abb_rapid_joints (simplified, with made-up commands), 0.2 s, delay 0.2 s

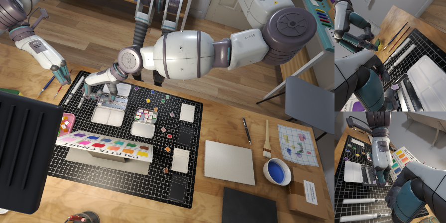R joints 48 55 -26 118 78 -56 -25, 624 -196 98, 11 19 -98, 49 84 22, 0, tips 29 55 100, 26 58 153, 8 54 93. L joints 111 35 -111 114 36 -33 19, 638 -71 38, 39 -1 -92, -12 99 -7, 10, tips 24 -37 133, 26 -80 135, 9 -54 92. Torso joints 423. Base. Camera 947 178 654, -49 5 -87, -21 96 17
T_ROB_R: MoveAbsJ [47.9,54.8,-26.4,118.1,78.0,-56.4,-24.7], v10, fine, tool0;
T_ROB_R: g_MoveTo 0.0;
T_ROB_R: Set_thumb [29.3,55.2,99.9];
T_ROB_R: Set_index [26.2,57.8,152.7];
T_ROB_R: Set_middle [8.2,54.4,93.3];
T_ROB_L: MoveAbsJ [110.5,34.5,-111.0,114.5,36.2,-32.6,18.9], v10, fine, tool0;
T_ROB_L: g_MoveTo 9.9;
T_ROB_L: Set_thumb [24.1,-37.0,133.2];
T_ROB_L: Set_index [25.9,-80.2,134.9];
T_ROB_L: Set_middle [8.8,-54.4,92.0];
Set_torso [423.2];
Set_base [0.0,0.0,0.0];

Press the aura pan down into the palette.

T_ROB_R: MoveAbsJ [53.1,48.3,-31.9,114.1,79.3,-60.6,-31.4], v200, fine, tool0;
T_ROB_R: Set_thumb [29.2,55.2,99.9];
T_ROB_R: Set_index [25.9,57.6,152.6];
T_ROB_R: Set_middle [8.0,54.0,93.9];
T_ROB_L: MoveAbsJ [122.4,38.9,-124.2,120.9,46.7,-19.7,5.2], v300, fine, tool0;
T_ROB_L: g_MoveTo 9.0;
T_ROB_L: Set_thumb [24.2,-37.0,133.7];
T_ROB_L: Set_index [26.0,-78.9,135.3];
T_ROB_L: Set_middle [8.8,-54.7,92.2];
Set_torso [421.5];
Set_base [-0.1,0.1,0.0];
